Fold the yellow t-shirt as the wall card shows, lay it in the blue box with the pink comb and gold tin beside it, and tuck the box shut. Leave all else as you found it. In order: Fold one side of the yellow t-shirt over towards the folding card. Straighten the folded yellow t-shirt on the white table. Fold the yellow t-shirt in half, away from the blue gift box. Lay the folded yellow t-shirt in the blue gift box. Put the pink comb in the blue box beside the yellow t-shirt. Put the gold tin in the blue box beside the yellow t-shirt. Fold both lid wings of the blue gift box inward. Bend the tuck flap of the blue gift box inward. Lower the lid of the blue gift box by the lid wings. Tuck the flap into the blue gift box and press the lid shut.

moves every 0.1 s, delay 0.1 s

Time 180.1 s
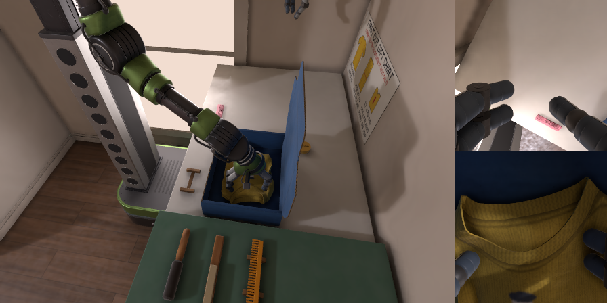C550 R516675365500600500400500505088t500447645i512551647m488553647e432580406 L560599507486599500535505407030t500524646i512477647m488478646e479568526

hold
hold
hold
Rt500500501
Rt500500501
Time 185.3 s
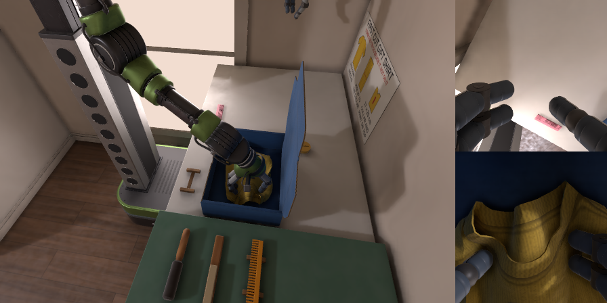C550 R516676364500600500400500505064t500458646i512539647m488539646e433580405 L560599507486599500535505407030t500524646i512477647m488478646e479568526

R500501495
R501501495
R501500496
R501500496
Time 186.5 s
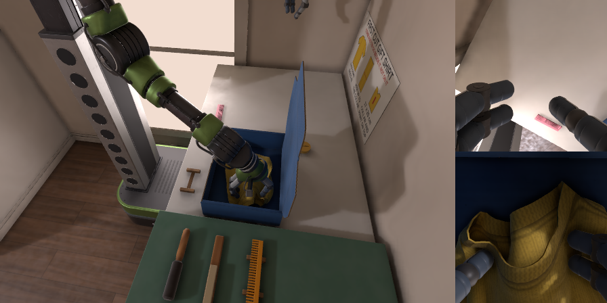C550 R517676360500600500400500505063t500459646i512539646m488539646e436579402 L560599507486599500535505407030t500524646i512477647m488478646e479568526

hold
Rt500497500i500503500m500502500
Rt500492500i500509500m500508500
Rt500489500i500513500m500512500
Rt500491500i500512500m500512500
Ri500510500m500510500
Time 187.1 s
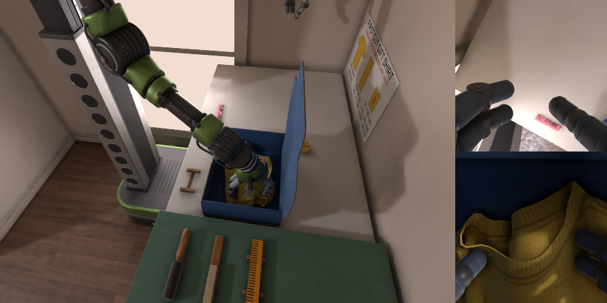C550 R518676360500600500400500505082t500449646i512549647m488548646e436579402 L560599507486599500535505407030t500524646i512477647m488478646e479568526

Ri500507500m500508500
Ri500506500m500506500
Rt500498500m500505500
hold
R498501500t500497500
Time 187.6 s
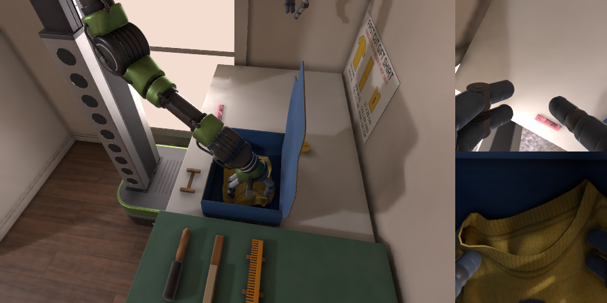C550 R517676360500600500400500505091t500447646i512555647m488555647e436579402 L560599507486599500535505407030t500524646i512477647m488478646e479568526

hold
R497500500t500496500m500503500
Rt500497499
Rt500496499i500502500m500504500
hold
R498500500i500503499
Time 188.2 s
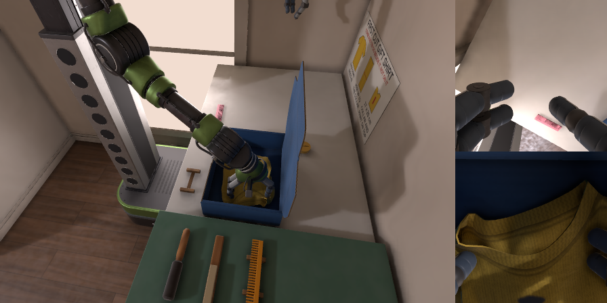C550 R517676360500600500400500505096t500443645i512557646m488556647e435579402 L560599507486599500535505407030t500524646i512477647m488478646e479568526

hold
Rm500503499
R498500500i500501500
hold
hold
Ri500500501m500502500
R499500500
hold
Rt500499500
Ri500500499m500502500
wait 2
Rm500502500
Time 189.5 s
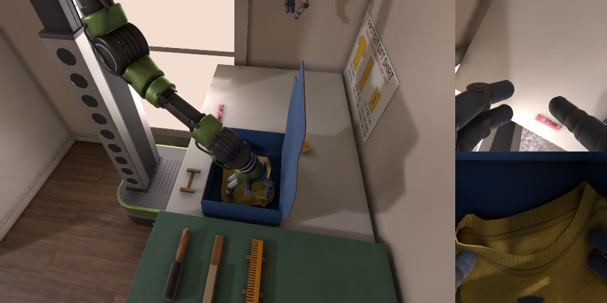C550 R517676360500600500400500505095t500443646i512556646m488556646e435579402 L560599507486599500535505407030t500524646i512477647m488478646e479568526

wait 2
Rt500500501
Ri500499500
Ri500499501
hold
R499499500t500499499i500500501
R499496501
R499492501t500498499i500501500
R499489502
R500488502t500498500m500502500
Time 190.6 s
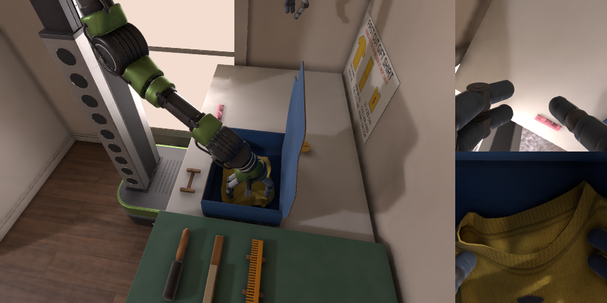C550 R517674360500600500400500505096t500443645i512556647m488557647e434579403 L560599507486599500535505407030t500524646i512477647m488478646e479568526

R500487502m500501500
R499487502t500502500i500499500m500499500
R499486505t500514501i500491501m500490501
R500483507t500505500i500496500m500495500
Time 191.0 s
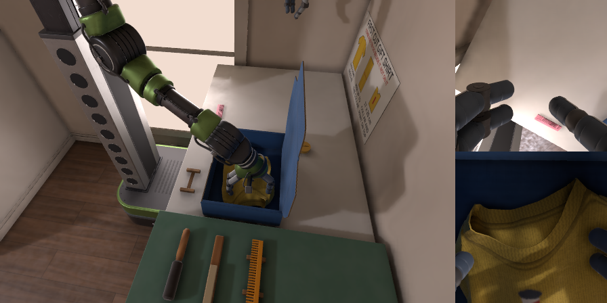C550 R517670360500600500400500505096t500443645i512556647m488557647e432580405 L560599507486599500535505407030t500524646i512477647m488478646e479568526

R499481510t500503500i500496500m500495500
R499480513t500504500i500497500m500497500
R499480515t500500499i500501500m500500499
R500482517t500504500i500496500m500496500
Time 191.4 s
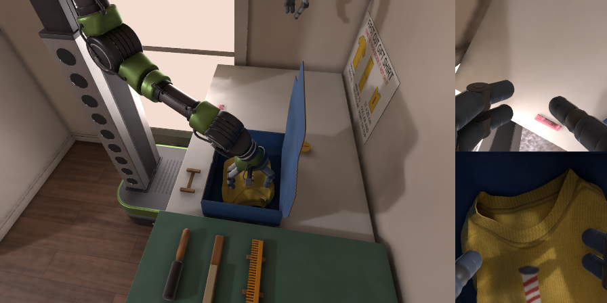C550 R517664364500600500400500505082t500451646i512550647m488550647e428581408 L560599507486599500535505407030t500524646i512477647m488478646e479568526

R500485520t500504500m500495500
R501488522t500505500i500491499m500495500
R500491523t500505500i500496500m500495500
R501493524t500505500i500496500m500495500
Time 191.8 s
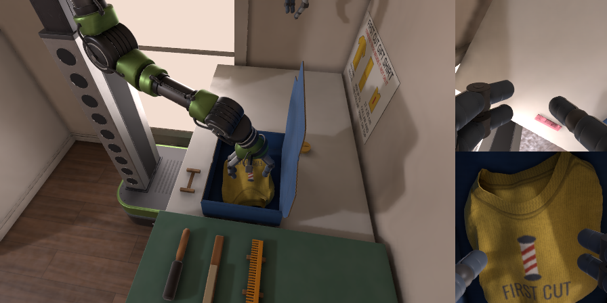C550 R517660370500600500400500505073t500455646i512544647m488546647e425582411 L560599507486599500535505407030t500524646i512477647m488478646e479568526

R501495524t500505500i500495500m500495500
R501496524t500505500m500495500
R501497522t500505500i500495500m500495500
R501498519t500505500i500495500m500495500
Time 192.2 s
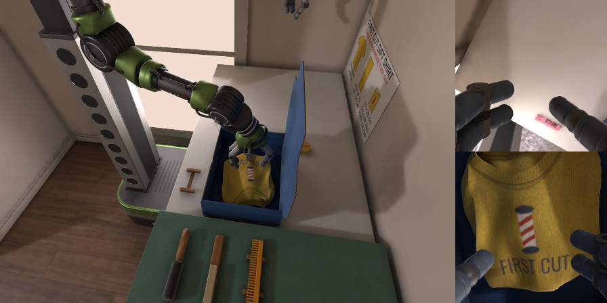C550 R517658377500600500400500505063t500460646i512540647m488541647e423582413 L560599507486599500535505407030t500524646i512477647m488478646e479568526

Ri500495500m500495500
R500499506t500506499i500495499m500495499
Rt500501500i500499500m500499500
Ri500499500m500499500
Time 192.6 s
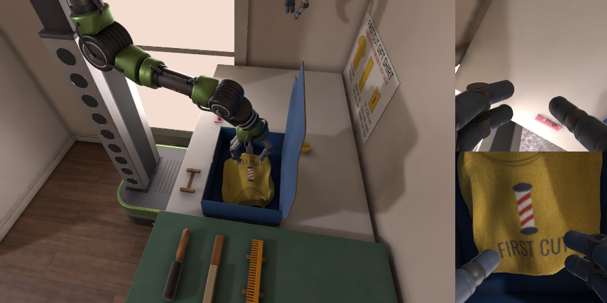C550 R518658382500600500400500505051t500466645i512534646m488535646e421583414 L560599507486599500535505407030t500524646i512477647m488478646e479568526

hold
Rt500497500i500501500m500501500
R498506502t500498500
R496514504500499500500t500498500i500502500
R495522507500498500500t500498500i500502500m500502500
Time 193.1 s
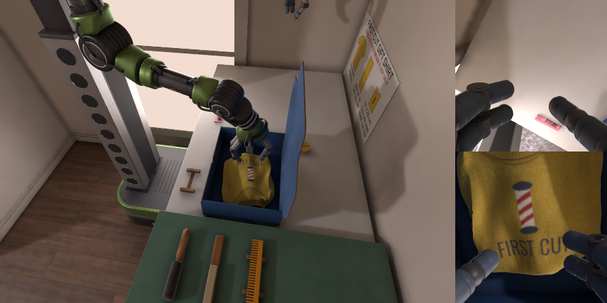C550 R518659382500600500400500505054t500464645i512535646m488535646e421583414 L560599507486599500535505407030t500524646i512477647m488478646e479568526

R495525508500497500500i500502500
R496522507t500497500i500503500m500503500
R498516504500498500500t500498500i500502500m500502500
R499511501t500497500i500503500m500503500
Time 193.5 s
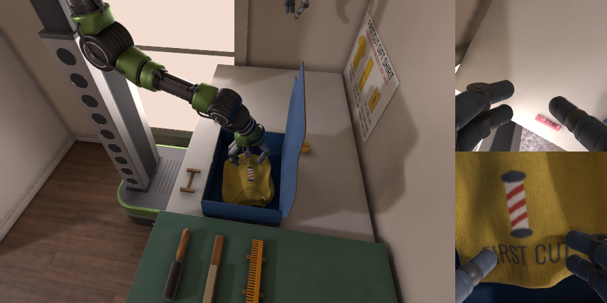C550 R516667385500600500400500502059t500461645i512537646m488537646e422583414 L560599507486599500535505407030t500524646i512477647m488478646e479568526

R499509500i500502500
R499508500t500497500i500503500m500503500
R499508500t500499500i500502500m500502500
R499508500t500498500i500503500m500503500
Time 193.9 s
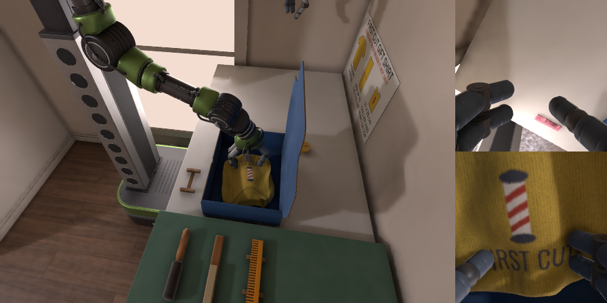C550 R517670385500600500400500502064t500459645i512540646m488540646e423582414 L560599507486599500535505407030t500524646i512477647m488478646e479568526

R499508500i500502500m500502500
R499507500t500497500i500503500m500503500
R499508500t500498500i500501500m500501500
R499508500t500497500i500503500m500504500
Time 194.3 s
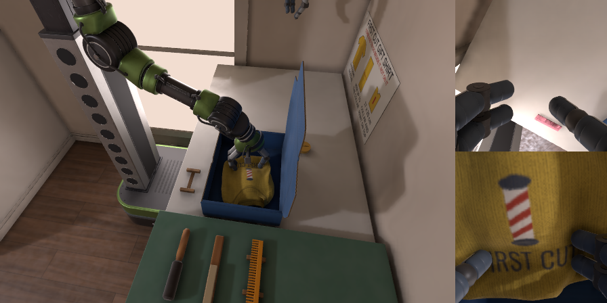C550 R517673385500600500400500501068t500457645i512542646m488542646e425582413 L560599507486599500535505407030t500524646i512477647m488478646e479568526

R499508500t500498500i500502500m500503500
R500506499500501500500t500496500i500504500m500505500
R501504498500502500500t500497500i500503500m500504501
R501502497500503500500t500495500i500505500m500506501
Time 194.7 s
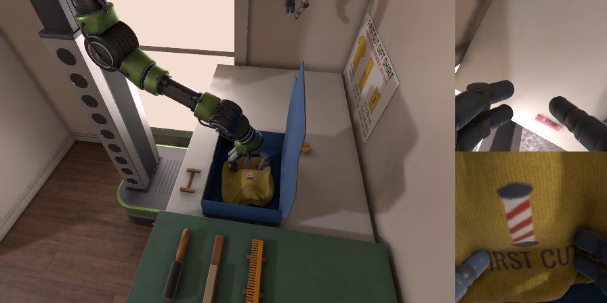C550 R517675385500600500400500503072t500455645i512544646m488545646e426582412 L560599507486599500535505407030t500524646i512477647m488478646e479568526

R502501496500503500500i500504501m500504501
R502502496500503499500t500494500i500505500m500505500
R502502496500503499500i500504500m500505500
R502502495500504499500t500494500i500505500m500505500
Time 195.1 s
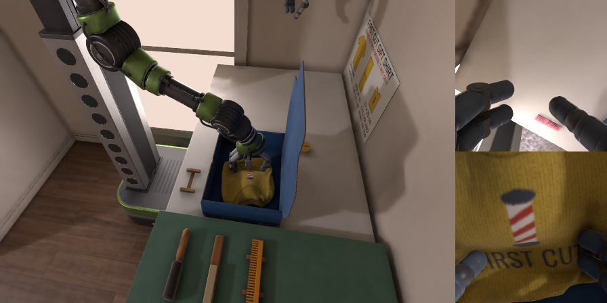C550 R518675384500600501400500506079t500452646i512548646m488548647e427582412 L560599507486599500535505407030t500524646i512477647m488478646e479568526

R502501495t500494500m500505500
R502501495500503500500t500493500
R503502495499503500500i500504500
R503502495499504500500t500493499
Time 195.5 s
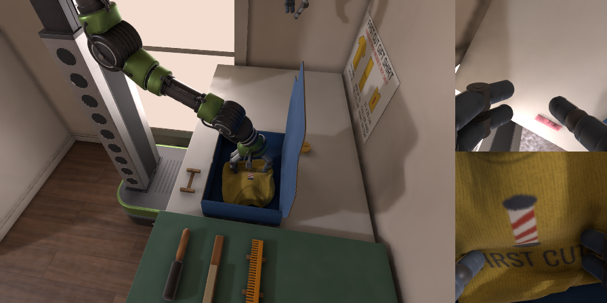C550 R519675382500600501401499510082t500451646i512549646m488551647e429581411 L560599507486599500535505407030t500524646i512477647m488478646e479568526

R503501495t500492499i500505500m500503500
R503501495500503499500
R503501495500503499500t500492499
R502498496500503499500t500492499
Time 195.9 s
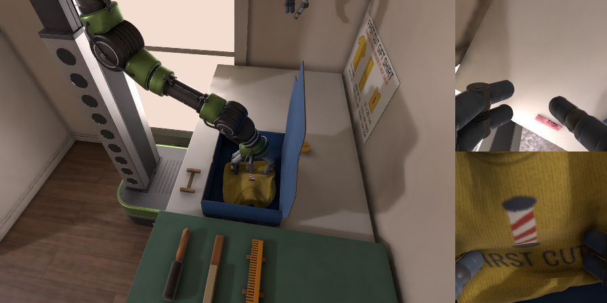C550 R520675381499600500401499513085t500449646i512552647m488551647e430581411 L560599507486599500535505407030t500524646i512477647m488478646e479568526

R501494498t500491499
R500490499
R499488500i500503500
R499486500
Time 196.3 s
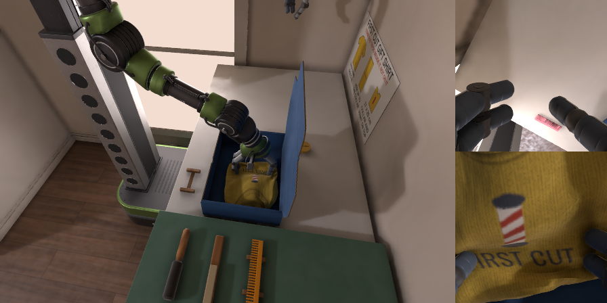C550 R521673380500600500401500516094t500442645i512554647m488553647e429581411 L561599507486599500535505407030t500524646i512477647m488478646e479568526

R499486500t500508501i500495500m500495500
R499485500500499500500t500518501i500487500m500488500
R498484501500498500500t500528499i500480500m500481500
R498483502500497500500t500498500i500502500m500503500
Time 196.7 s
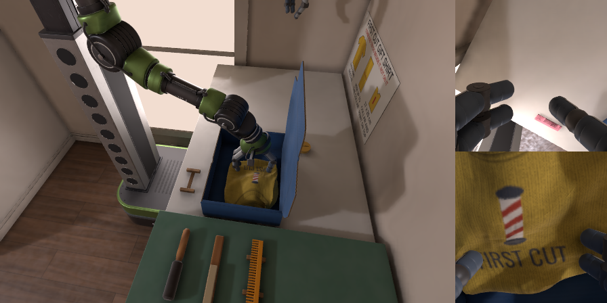C550 R521668380500600500401500515075t500453646i512546647m488546647e428582412 L560599507486599500535505407030t500524646i512477647m488478646e479568526

R497482502500496500500
R497482501500496500500
R497482501500496500500
R497487501500497500500
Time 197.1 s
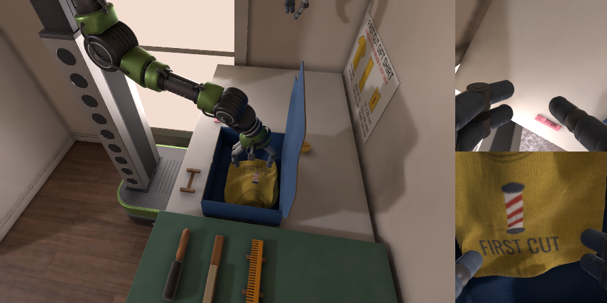C550 R520662381500600500401500510085t500448646i512551647m488551647e425582413 L560599507486599500535505407030t500524646i512477647m488478646e479568526

R498492501
hold
hold
hold
R498493502500497500500t500499500i500501500m500501500
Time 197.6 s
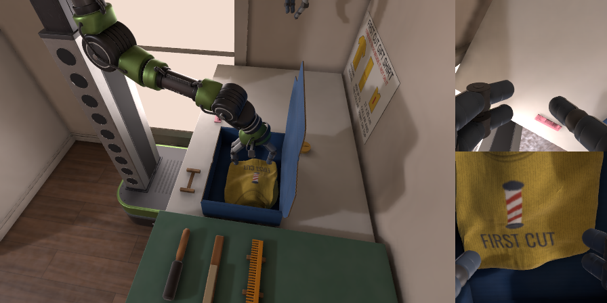C550 R520660381500600500400500509086t500448646i512551647m488551647e424582413 L560599507486599500535505407030t500524646i512477647m488478646e479568526

R497487504500494500500i500502500m500502500
R495482506500491500500t500499500
R494480508500490500500t500498500i500502500m500502500
R493479509500489500500
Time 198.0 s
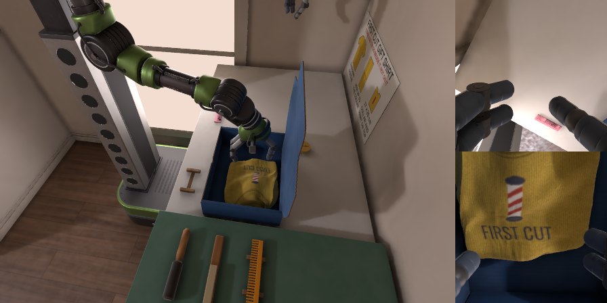C550 R519655382500600500400500500089t500446646i512553647m488553647e422583414 L560599507486599500535505407030t500524646i512477647m488478646e479568526

R492479510500488500500t500498500i500502500m500502500
R492481511500487500500
R491484513500487500500t500498500i500502500m500502500
R491488515501487500500
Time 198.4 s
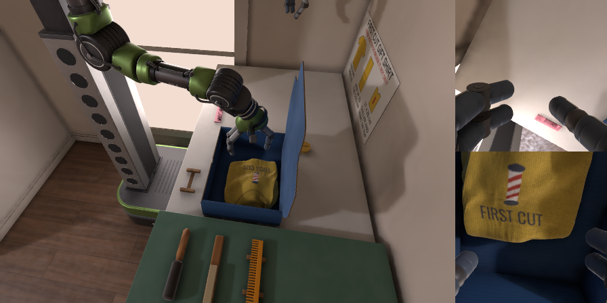C550 R516649386500600500401500486093t500445646i512554647m488555647e418583415 L560599507486599500535505407030t500524646i512477647m488478646e479568526

R491491517501486500500t500498500i500502500m500502500
R490494519501485500500
R489495522500485500500t500498500i500503500m500502500
R489495525500485500500i500502500
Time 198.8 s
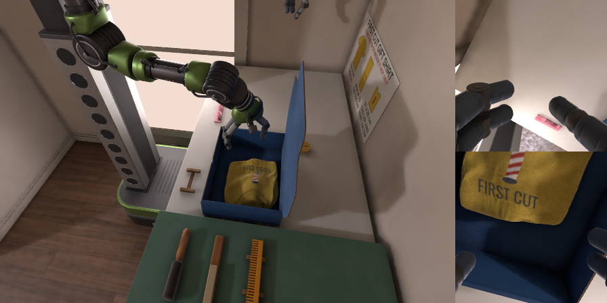C550 R513647391500600500404500471096t500443646i512556647m488556647e416583416 L560599507486599500535505407030t500524646i512477647m488478646e479568526

R488495528500484500500t500497500i500503500m500503500
R487496530500484500500
R487496532500483500500t500497500i500502500m500503500
R487496534501483500500
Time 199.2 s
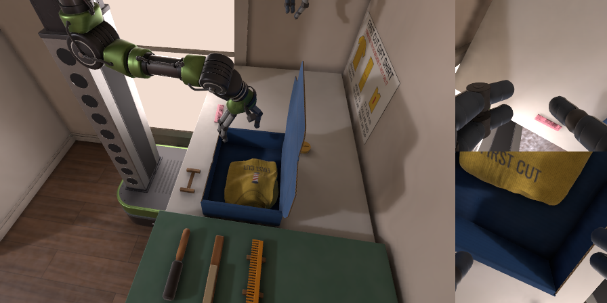C550 R510645400500600500411500454101t500440646i512559647m488559647e412583418 L560599507486599500535505407030t500524646i512477647m488478646e479568526

R487497535501483500500t500498500i500502500m500502500
R487497537501483500500
R487498538500482500500t500498500i500503500m500502500
R487498538500482500500
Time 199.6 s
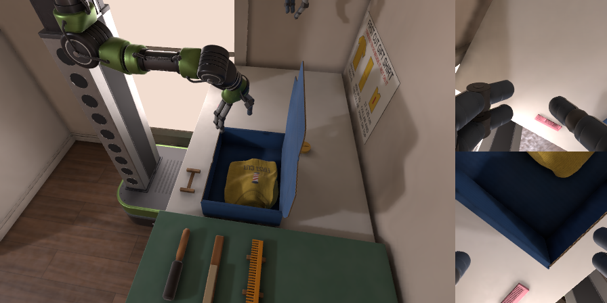C550 R505644414500600500424500435106t500438646i512561647m488561647e406583419 L560599507486599500535505407030t500524646i512477647m488478646e479568526

R487498538500482500500t500498500i500503500m500503500
R487498537501483500500
R488499536501483500500t500498500i500502500m500502500
R488500536501483500500
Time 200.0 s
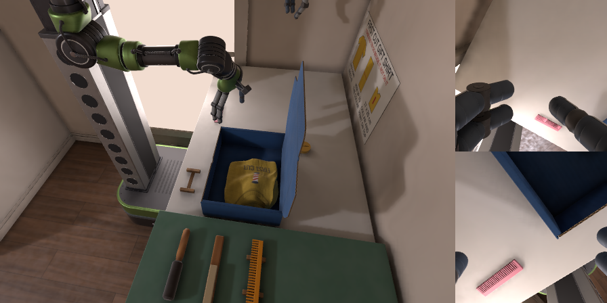C550 R501644427500600500439500421111t500435646i512564647m488564647e403583419 L560599507486599500535505407030t500524646i512477647m488478646e479568526

R487503537501483500500t500498500i500502500m500502500
R487506538500483500500
R487510538500484500500t500498500i500502500m500502500
R488513538500484500500
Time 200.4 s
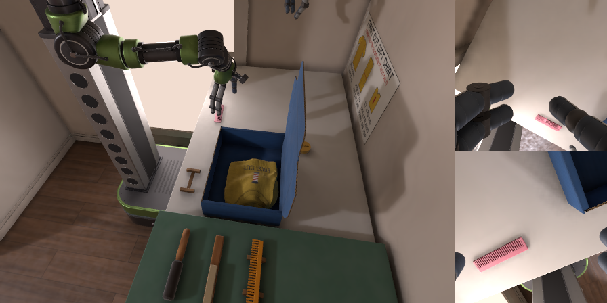C550 R497645438500600500453500412115t500433646i512566647m488565647e402583418 L560599507486599500535505407030t500524646i512477647m488478646e479568526

R488516537501484500500t500498500i500502500m500502500
R489518535501485500500
R490519531501485500500t500498500i500502500m500502500
R492520527501486500500
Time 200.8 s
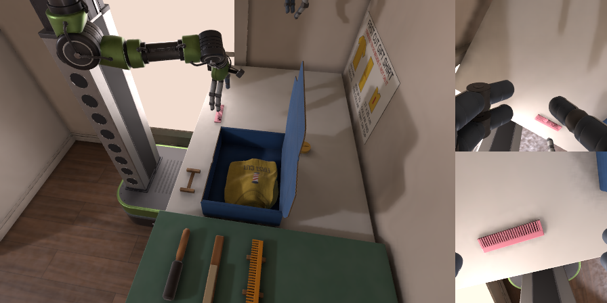C550 R493651450500600500470500405119t500431646i512568647m488568647e403583417 L560599507486599500535505407030t500524646i512477647m488478646e479568526

R493520522501487500500i500501500m500501500
R495521516501489500500t500499500
R495522512500491500500t500499500i500501500m500501500
R497523508
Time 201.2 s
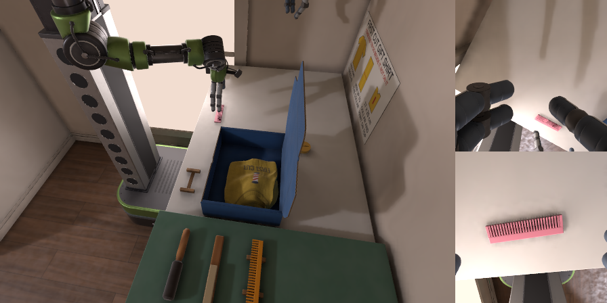C550 R491659458500600500486500401123t500429646i512569647m488569647e407583417 L560599507486599500535505407030t500524646i512477647m488478646e479568526

R497525506500497500500t500499500i500501500m500501500
R498526504m500501500
R498525502501499500500
R499517501500499499500
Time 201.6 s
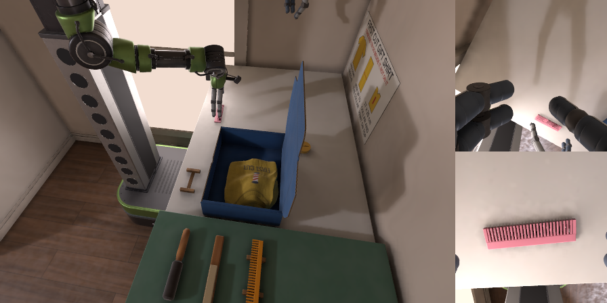C550 R490667459500600500489500401125t500428646i512571647m488571647e410583418 L560599507486599500535505407030t500524646i512477647m488478646e479568526

R499509500
hold
hold
hold
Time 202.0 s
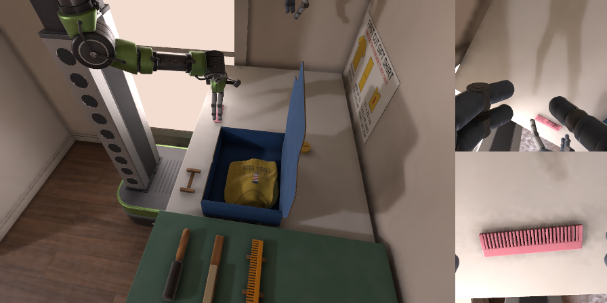C550 R490670459500600500489500401125t500428646i512571647m488571647e411583418 L560599507486599500535505407030t500524646i512477647m488478646e479568526

R499504501
R499509501
R498513501
R498514501t500501500i500499500m500499500
R498511501
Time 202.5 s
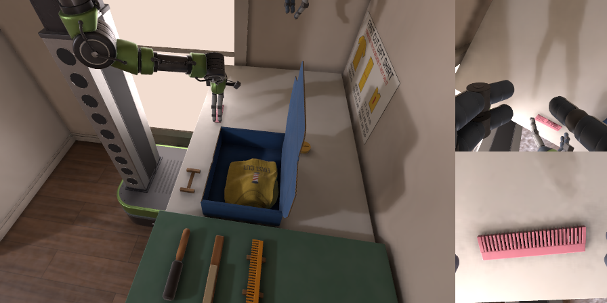C550 R490673460500600500489500401125t500428646i512571647m488571647e412583418 L560599507486599500535505407030t500524646i512477647m488478646e479568526

R499508501
R499505500
R499504500t500501500
R499503500
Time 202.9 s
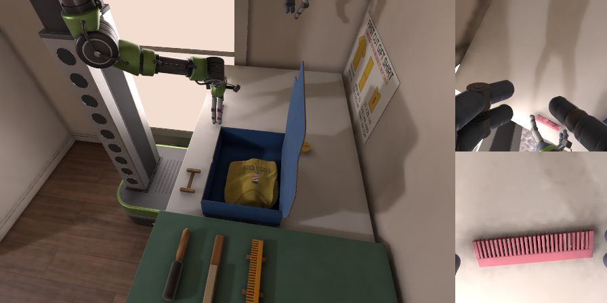C550 R490676460500600500489500401123t500429646i512569647m488570647e413583419 L560599507486599500535505407030t500524646i512477647m488478646e479568526

R499503500
Rt500499500
Rt500499500
hold
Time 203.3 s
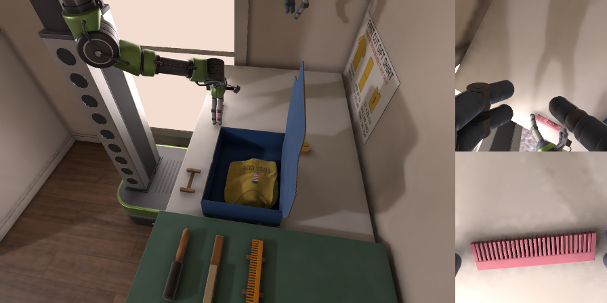C550 R490677460500600500489500401123t500429646i512569647m488570647e414583419 L560599507486599500535505407030t500524646i512477647m488478646e479568526

hold
Rt500508500i500492500m500492500
Rt500512500i500488500m500488500
Rt500511500i500489500m500489500
Rt500502500i500501500m500501500
Rt500502500i500499500m500499500
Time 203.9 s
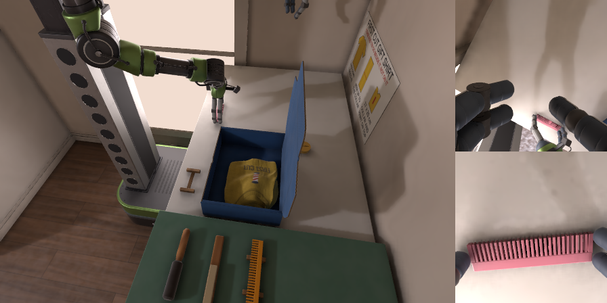C550 R490677460500600500489500401103t500439646i512559647m488559647e414583419 L560599507486599500535505407030t500524646i512477647m488478646e479568526

Rt500504501i500497501m500497501
Rt500505501
Ri500495500m500496500
Rt500504500i500496500m500496500
hold
Rt500505500i500496500m500496500
Ri500495500m500495500
Rt500506501i500495501m500494501
R499498500t500508501i500494501m500493501
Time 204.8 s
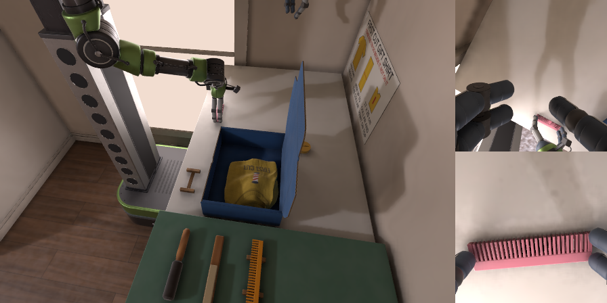C550 R490677460500600500489500401095t500443646i512556647m488556647e414583419 L560599507486599500535505407030t500524646i512477647m488478646e479568526

R499495500t500508501i500493501m500493501
R499493500t500508500i500493500m500493500
R499491500i500495500m500495500
R499490500t500494499i500504499m500504499
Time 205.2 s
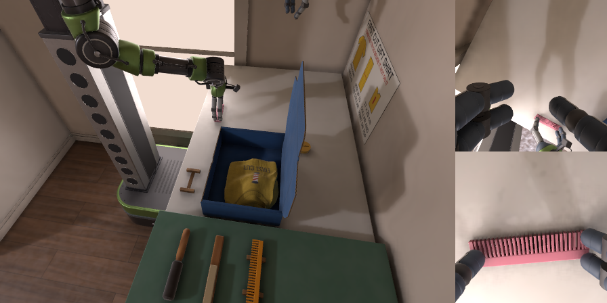C550 R490675460500600500489500401079t500453646i512549647m488549647e413583419 L560599507486599500535505407030t500524646i512477647m488478646e479568526

R499490499
hold
hold
R499499500
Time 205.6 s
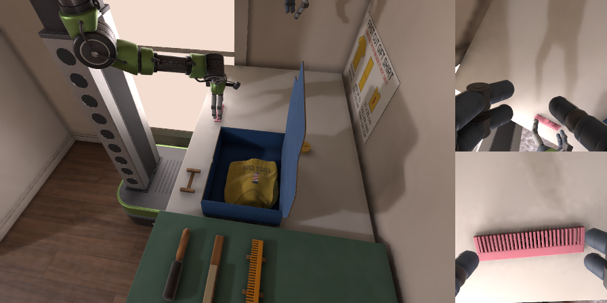C550 R490673460500600500489500401092t500445646i512554647m488554647e412583418 L560599507486599500535505407030t500524646i512477647m488478646e479568526

Rt500498500i500502500m500502500
R499500500t500497500i500503500m500503500
R499501500t500498500i500502500m500502500
R499502501t500495500i500505500m500505500
Rt500498500i500502500m500502500
R499502501t500494500i500506500m500506500
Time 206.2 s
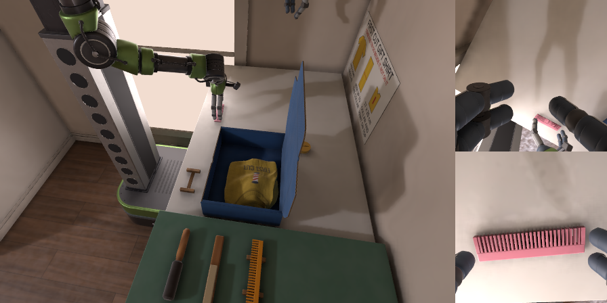C550 R490673460500600500489500401100t500441646i512558647m488558647e412583419 L560599507486599500535505407030t500524646i512477647m488478646e479568526

R499502501t500498500i500502500m500502500
R499502501t500494500i500507500m500506500
R499501501t500498500i500503500m500502500
R499501501499499500500t500493500i500507500m500507500
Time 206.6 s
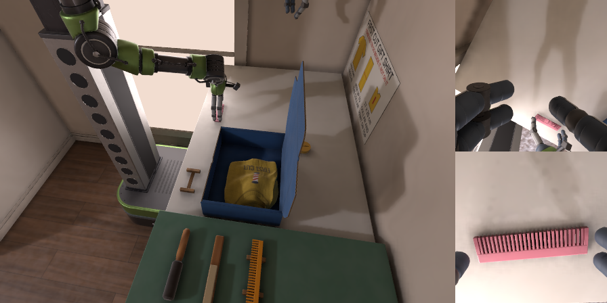C550 R490674461500600500489500401110t500436646i512564647m488563647e412583419 L560599507486599500535505407030t500524646i512477647m488478646e479568526

R499502501
R499503501
R499505500
R499507500
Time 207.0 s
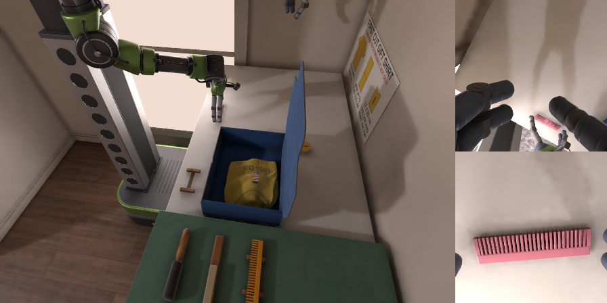C550 R490675461500600499490499400120t500431646i512568647m488568647e413583419 L560599507486599500535505407030t500524646i512477647m488478646e479568526

R499507500
R499506500
R499504500
R499503499
